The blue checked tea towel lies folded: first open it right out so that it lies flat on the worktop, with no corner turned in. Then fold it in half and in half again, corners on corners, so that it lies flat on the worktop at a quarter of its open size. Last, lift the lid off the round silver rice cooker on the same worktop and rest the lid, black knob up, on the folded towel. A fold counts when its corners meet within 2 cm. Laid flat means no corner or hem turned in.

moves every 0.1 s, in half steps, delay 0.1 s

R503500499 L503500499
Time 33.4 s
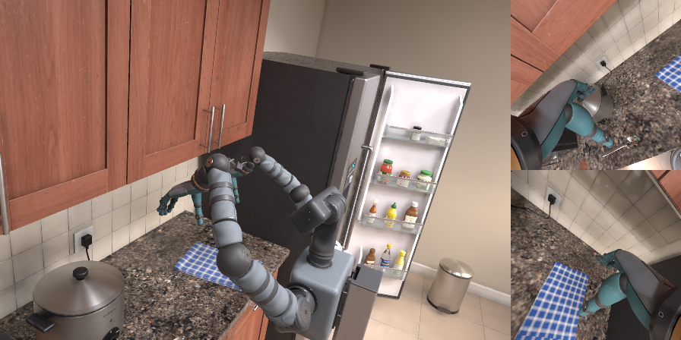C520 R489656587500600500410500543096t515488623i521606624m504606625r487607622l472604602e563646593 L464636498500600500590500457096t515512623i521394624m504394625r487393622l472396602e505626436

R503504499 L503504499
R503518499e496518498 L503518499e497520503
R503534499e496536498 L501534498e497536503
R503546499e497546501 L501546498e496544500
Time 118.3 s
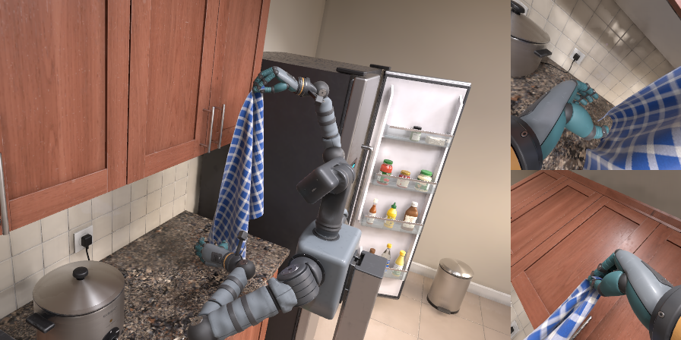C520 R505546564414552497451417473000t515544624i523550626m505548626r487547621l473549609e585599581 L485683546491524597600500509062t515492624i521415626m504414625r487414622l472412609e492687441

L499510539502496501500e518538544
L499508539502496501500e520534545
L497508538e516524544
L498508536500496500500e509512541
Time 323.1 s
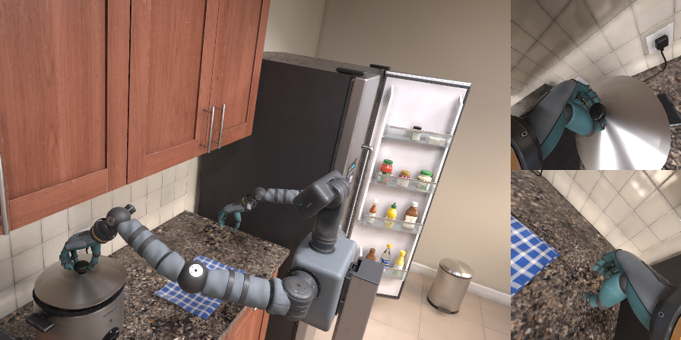C520 R495713627493600502404493526052t515513624i521580625m504580625r487581622l473583609e587657605 L396677482493600502598508482035t515478624i522429625m504427626r488433622l473432609e482651449

hold
hold
L509496499
hold
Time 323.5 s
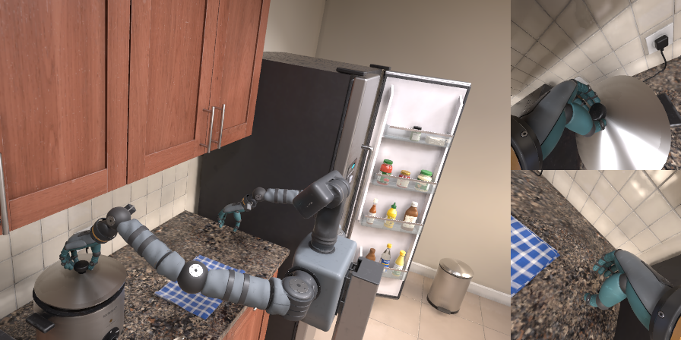C520 R495713627493600502404493526052t515513624i521580625m504580625r487581622l473583609e587657605 L396676482492600502598508482035t515478624i522429625m504427626r488433622l473432609e482651449

hold
hold
L529494514500504500500t503476494i498514497m500510497e502500486
L552490532500506500500e504504469
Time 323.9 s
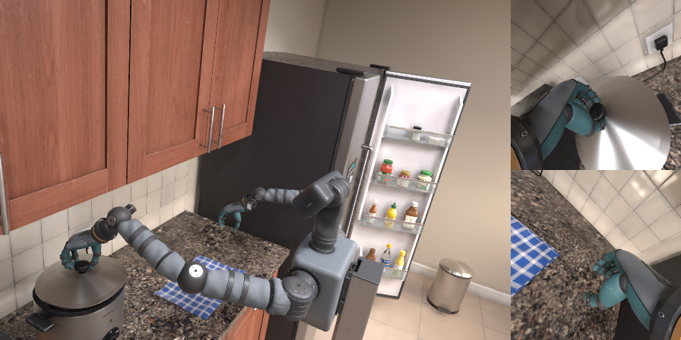C520 R495713627493600502404493526052t515513624i521580625m504580625r487581622l473583609e587657605 L397676482492600502598508482035t515478624i522428625m504427626r488433622l473432609e482652449

L561490541500506500500
L561490541500508500500
L558488542500508500500
L558490544501508498500
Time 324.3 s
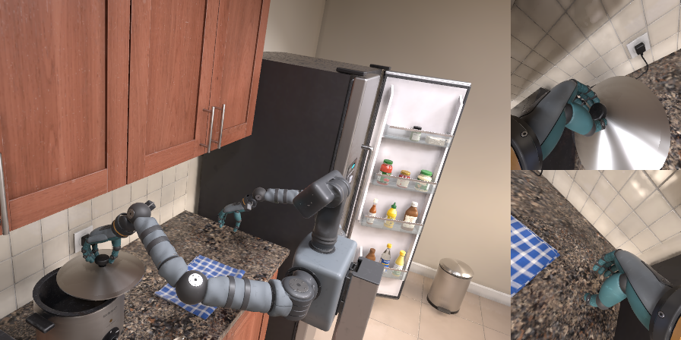C520 R496713627493600502404493526052t515513624i521580625m504580625r487581622l473583609e587657605 L409675491492600502597508476035t517478625i520428625m504427626r488433622l473432609e482653441

L560492544501508498500t500476493
L562496548500508500500
L565498553500510500500
L569500557500512500500e498498516
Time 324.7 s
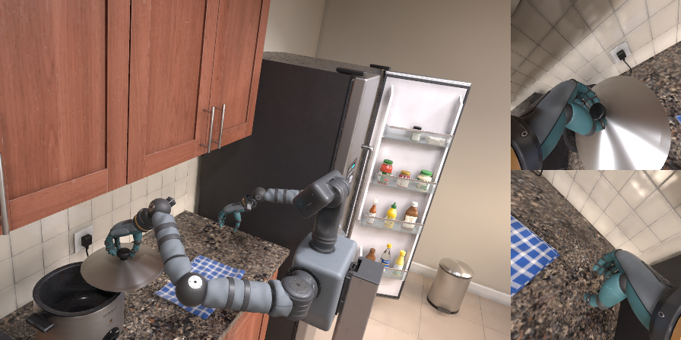C520 R495713627493600502404493526052t515513624i521580625m504580625r487581622l473583609e587657605 L422674502492600502595508470035t517478624i520428625m504427626r488433622l473432609e482654440

L570504560501512498500e496496520
L570506562501510498500e496500524
L570506562500510500500e496502531
L570506562500512500500t499477493m501510496e496500535
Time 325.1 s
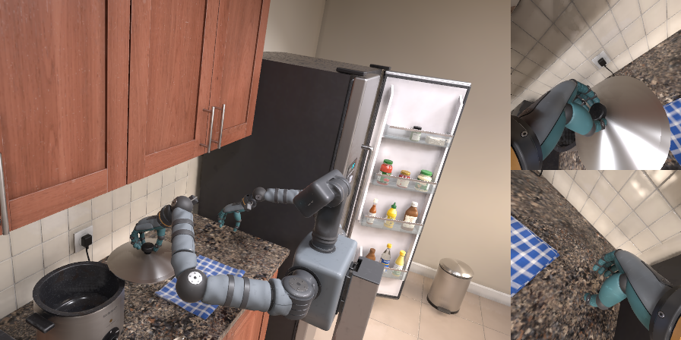C520 R496713627493600502404493526052t515513624i521580625m504580625r487581622l473583609e587657605 L439676518493600503592508461035t517478624i520428625m504427626r488433622l473432609e482654445

L570506562500512500500
L569510559500512500500
L563520557501510498500
L559530555501510498500
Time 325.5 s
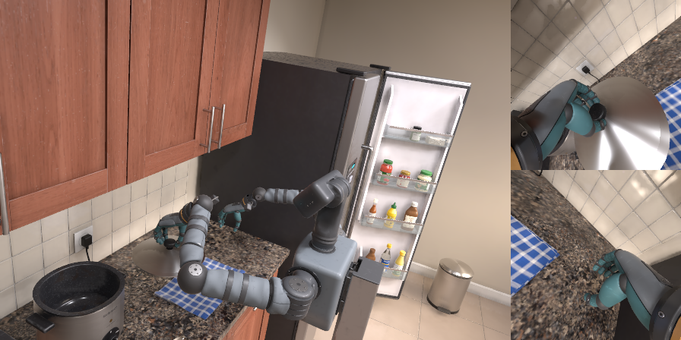C520 R496713627493600502404493526052t515513624i521580625m504580625r487581622l473583609e587656605 L452678530493600504589508454035t515478624i520429625m504427625r488433622l473432609e481654451

L555542551500510500500
L551550549500510500500
L547556548500510500500
L547558548502510501500e504528543
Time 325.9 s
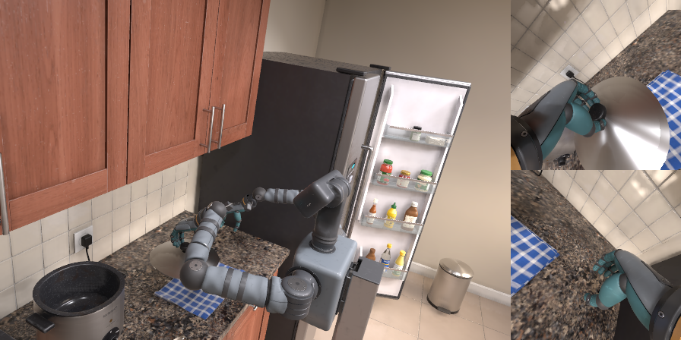C520 R496713627493600502404493526052t515513624i521580625m504580625r487581622l473583609e587656605 L465691544493600504584507447035t515478624i520429625m504427625r488433622l473432609e481660462

L547560548502510501500e506524542
L544560546500510500500
L538558540500510500500
L534554534503508499500
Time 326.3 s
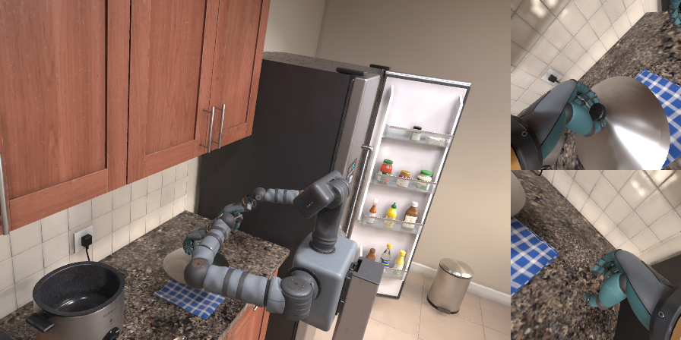C520 R496713627493600502404493526052t515513624i521580625m504580625r487581622l473583609e587657604 L474705555494600504580508441035t515478624i520429625m504427625r488433622l473432609e483666471

L527552524
L519548517
L513546510
L510542506
